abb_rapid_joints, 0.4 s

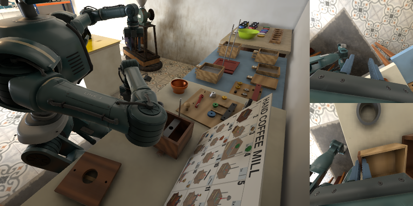R joints 76 28 -92 125 -104 90 52, 309 -57 49, -1 0 -100, 70 -72 -1, 7. L joints 108 83 -98 116 97 -98 -61, 364 385 180, -1 0 -100, 100 -9 -1, 42. Torso joints 354. Base. Camera 302 -607 512, 14 77 -62, 98 -19 -2
T_ROB_R: MoveAbsJ [76.2,28.2,-91.6,124.5,-104.4,90.0,52.2], vmax, fine, tool0;
T_ROB_R: g_MoveTo 7.2;
T_ROB_L: MoveAbsJ [108.2,82.7,-98.2,116.0,96.8,-98.1,-61.4], vmax, fine, tool0;
T_ROB_L: g_MoveTo 42.1;
Set_torso [354.1];
Set_base [0.0,0.0,0.0];

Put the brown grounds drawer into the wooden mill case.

T_ROB_R: MoveAbsJ [76.5,29.1,-91.7,124.3,-104.9,90.1,51.5], vmax, fine, tool0;
T_ROB_R: g_MoveTo 0.3;
Set_base [0.0,-0.2,0.0];
